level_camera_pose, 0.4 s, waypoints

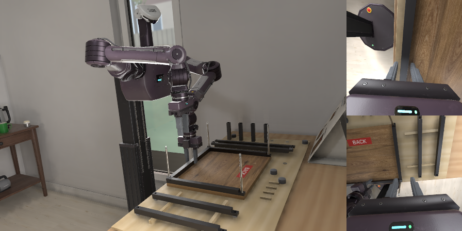R 11 294 1083, 0 100 0, -52 0 -86, 34. L 41 518 1353, 0 100 1, 86 0 -51, 34. Base. Camera 564, -2 21 98, 100 9 0
R503573521500600500448500414034 L510629588500600501586500449034 B500500500

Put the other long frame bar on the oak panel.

R516581532500600500442500419042 L517606597500600500586500449034
